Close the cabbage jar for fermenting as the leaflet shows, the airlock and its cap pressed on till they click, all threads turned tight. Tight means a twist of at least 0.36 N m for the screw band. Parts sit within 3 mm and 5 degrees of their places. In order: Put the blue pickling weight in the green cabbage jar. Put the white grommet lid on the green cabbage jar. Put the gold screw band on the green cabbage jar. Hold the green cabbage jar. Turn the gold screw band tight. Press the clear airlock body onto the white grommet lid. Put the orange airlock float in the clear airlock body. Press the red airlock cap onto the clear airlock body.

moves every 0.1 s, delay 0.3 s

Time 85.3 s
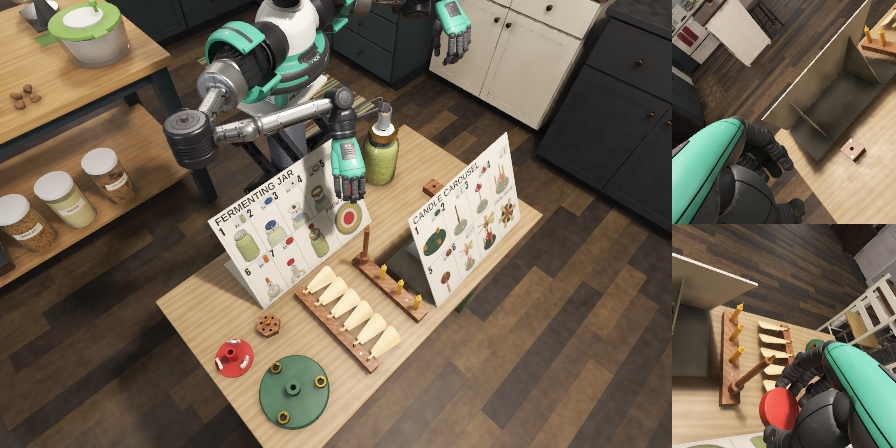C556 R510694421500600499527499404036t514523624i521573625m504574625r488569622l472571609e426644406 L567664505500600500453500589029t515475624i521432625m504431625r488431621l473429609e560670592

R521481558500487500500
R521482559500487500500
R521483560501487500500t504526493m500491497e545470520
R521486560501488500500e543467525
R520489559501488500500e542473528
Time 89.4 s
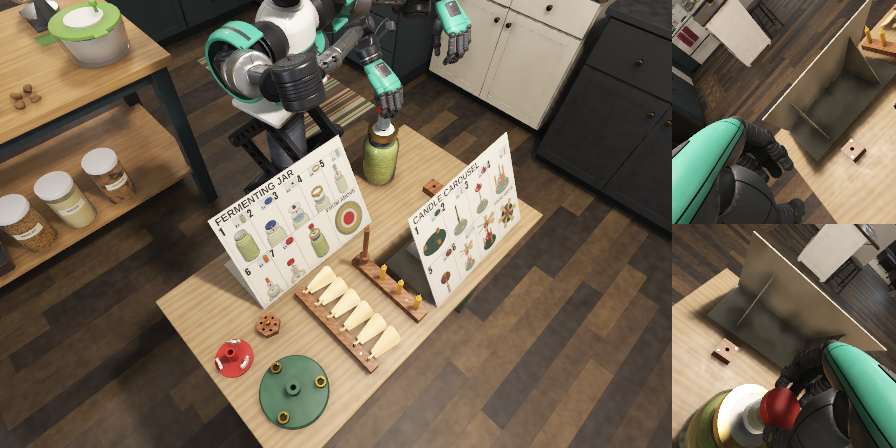C556 R531690485499600499570500429036t515523624i522573625m503574625r488569622l472571609e478627427 L567664506500600500453500589029t515475624i521432625m504431625r488431621l473429609e560670592

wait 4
Rt502530490i498482495
Rt501515497i499491499m501495499
Rt500499500i501500500m500500501
Ri501501500m500501500r500501500l500501500
R499500500t500499500i500501500m500502500r500502500l500502500
Rt500499500i499502500r500503500l500503500
Rt500497500i500503500m500503500r500504500l500504500
R500500500t500490500i499509500m500508500r500512500l501509500
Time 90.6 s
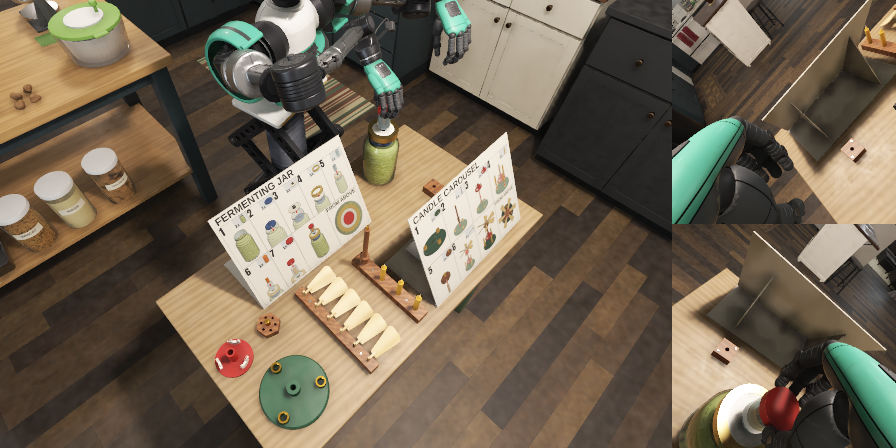C556 R530690485498600499570500429040t515521624i523575626m503576626r488569622l472572609e478627427 L567664505500600500453500589029t515475624i521432625m504431625r488431621l473429609e560670592

Rr500511500l500511500
Ri499504500m501503500
Rt500499500i500498500m501498500r500502500l500503500
R500493500t500495500i500503500m500503500r500506500l500506499
R500482499t500490500i500509499m500510499r500511500l500509498
R498467496500493500500t500486500i500513499m500514499r500514500l500511497
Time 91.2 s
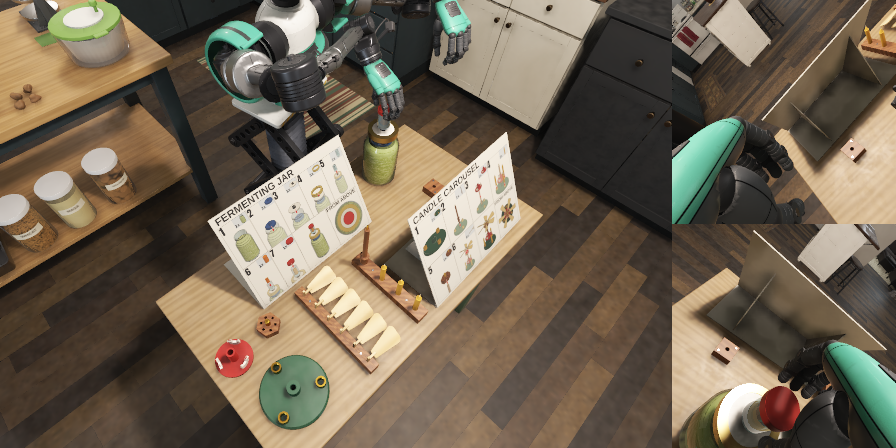C556 R530690485498600499570501429058t515512624i521584626m504584626r488582622l472584610e478627427 L567664505500600500453500589029t515475624i521432625m504431625r488431621l473429609e560670592

R493455492501481500500i500510500
R487450486501472500500i500505500l500504498
R480451481501468500500
R477456480500467500500
R477461481500467500500
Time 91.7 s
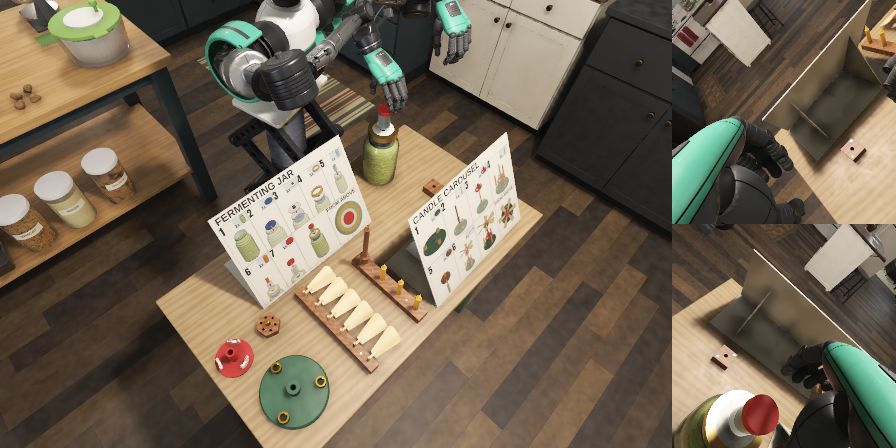C556 R529676483499600500581501441084t515497624i521597625m504596625r488597622l472597606e466624420 L567664506500600500453500589029t515475624i521432625m504431625r488431621l473429609e560670592

R481470484500472500500
R487479488501478500500
R493488493500486500500
hold
hold
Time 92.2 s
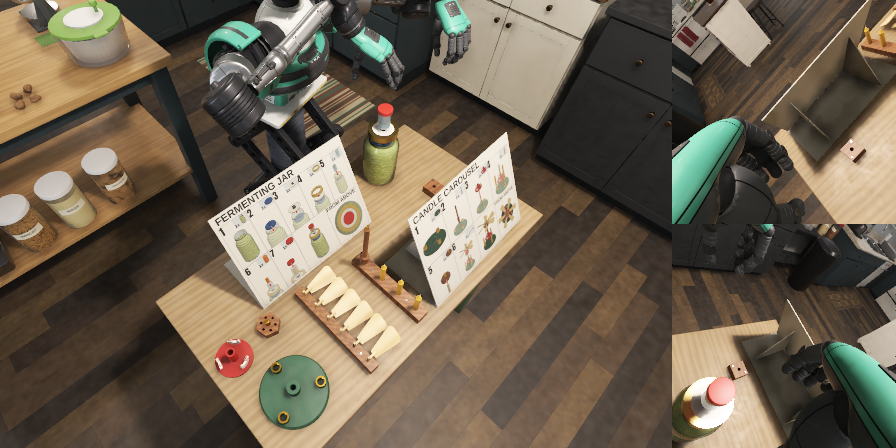C556 R519656473500600499600500490086t515496624i521597625m504597625r488597622l473594607e443631410 L567664505500600500453500589029t515475624i521432625m504431625r488431621l473429609e560670592

R500500501
hold
hold
R499500500
hold
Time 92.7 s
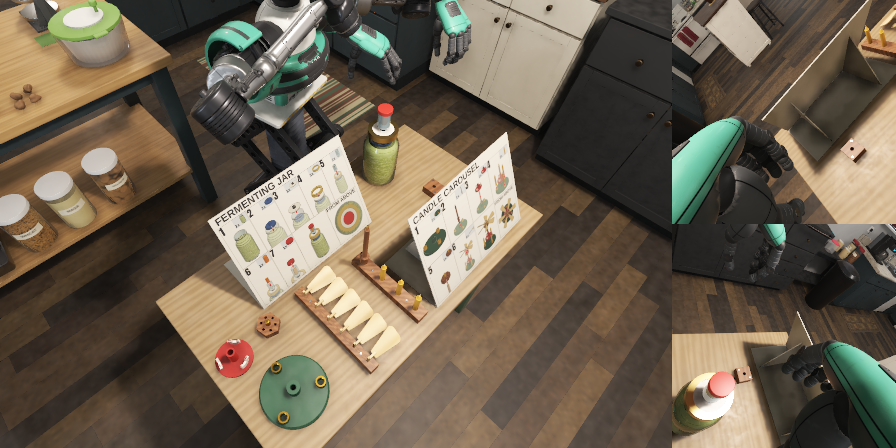C556 R518654472500600499600500499086t515496624i521597625m504597625r488597622l473594607e441631409 L567664506500600500453500588029t515475624i521432625m504431625r488431621l473429609e560670592

hold
hold
hold
hold
hold
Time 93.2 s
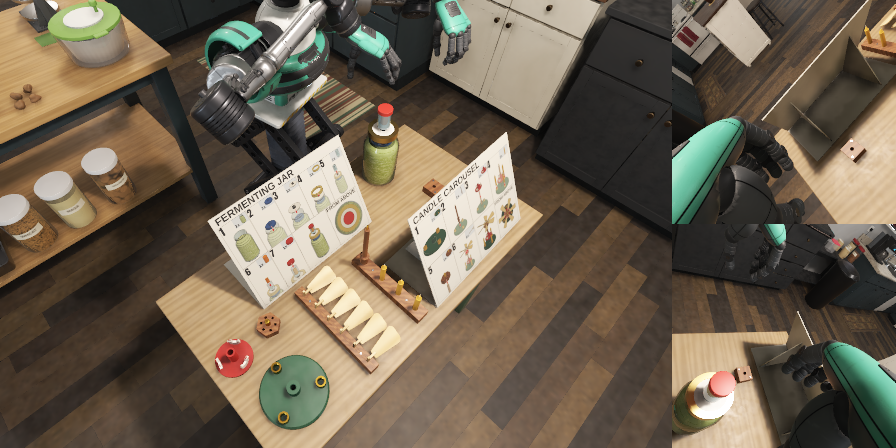C556 R518655472500600499600500499086t515496624i521597625m504597625r488597622l473594607e441631409 L567664505500600500453500589029t515475624i521432625m504431625r488431621l473429609e560670592

hold
hold
hold
hold
hold
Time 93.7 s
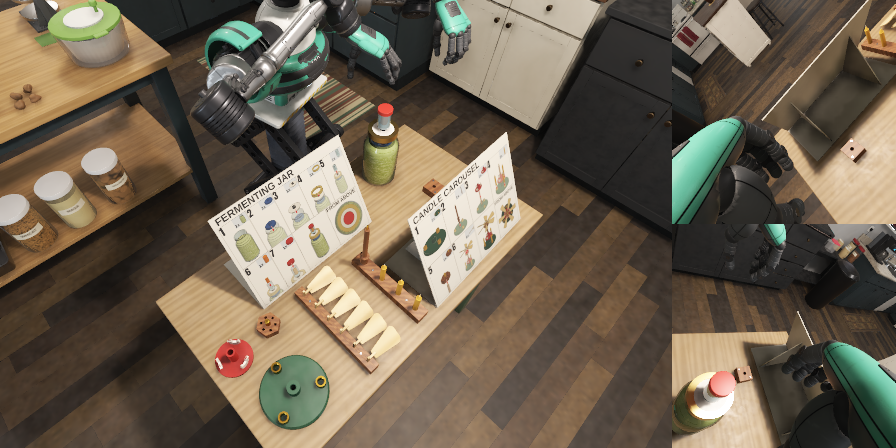C556 R518655472500600499600500499086t515496624i521597625m504597625r488597622l473594607e441631409 L567664505500600500453500589029t515475624i521432625m504431625r488431621l473429609e560670592

done
